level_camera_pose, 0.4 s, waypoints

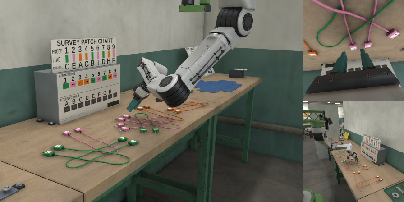R -87 389 1430, -53 82 20, -36 0 -93, 42. Base. Camera 449, 1 24 97, 100 -2 0
R478597607447582520464500407042 B500500500

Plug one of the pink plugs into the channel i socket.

R474603609
